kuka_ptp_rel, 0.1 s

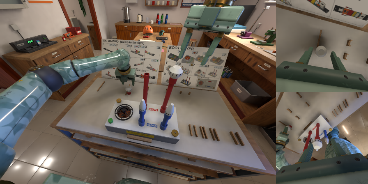R joints 133 23 -102 73 -91 129 -142, 472 -107 368, -22 14 -97, -51 -86 -1, 60. L joints 92 30 -85 81 100 -96 81, 620 163 111, 30 0 -95, -1 -100 0, 60. Torso joints 315. Base. Camera 156 15 495, 71 12 -70, 17 -98 0

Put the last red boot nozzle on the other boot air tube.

R: PTP_REL {A1 -0.92, A2 2.78, A3 -0.84, A4 1.85, A5 -0.70, A6 -1.19, A7 -0.84}
L: PTP_REL {A1 0.02, A2 0.07, A3 0.00, A4 0.14, A5 0.00, A6 -0.01, A7 0.07}
